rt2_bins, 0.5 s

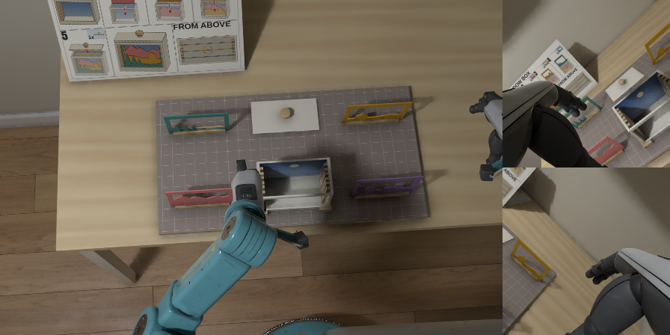R 455 -285 323, 0 0 -100, 100 0 0, 96, tips 15 -11 123, 21 104 125, 4 105 125. L 389 145 274, 0 0 -100, -100 0 0, 96, tips 15 11 123, 21 -104 125, 4 -105 125. Base. Camera 93 176 1429, 30 -3 -95, -10 -99 0

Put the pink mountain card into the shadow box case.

0 184 153 90 128 129 126 114 128 146 128 128 110 128 128 111 128 154 165 105 128 128 125 112 128 110 129 128 145 129 128 145 128 128 128 128
